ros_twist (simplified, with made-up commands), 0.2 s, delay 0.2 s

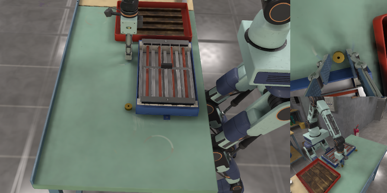R 527 -70 21, 0 0 -100, 1 -100 0, 38. Base. Camera 476 982 941, -2 -66 -75, -100 -2 4

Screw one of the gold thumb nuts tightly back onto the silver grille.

twist: {linear: {x: 0.000, y: 0.000, z: 0.000}, angular: {x: 0.00, y: 0.00, z: 0.00}}
gripper: {position: 0.014}
cmd_vel: {linear: {x: 0.000, y: 0.000}, angular: {z: 0.00}}
